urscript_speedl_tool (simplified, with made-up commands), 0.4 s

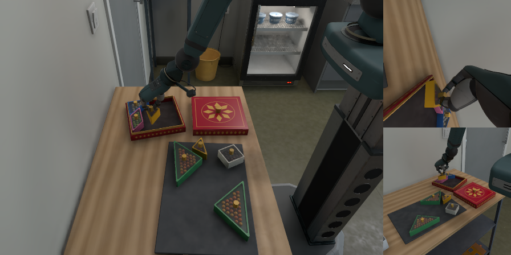R -135 602 770, -15 93 34, -92 0 -39, 4, tips 15 33 124, 16 59 126, 7 45 64. Base. Camera 1564, 1 67 74, 100 -2 0

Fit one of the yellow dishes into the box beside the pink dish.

speedl(in_tool([-0.130, 0.006, 0.094, 0.07, -0.01, 0.18]), a=5)
rq_move(255)
set_thumb([0.000, 0.000, 0.000])
set_index([0.000, 0.000, 0.000])
set_middle([0.000, 0.000, 0.000])
set_base([0.000, 0.000, 0.000])
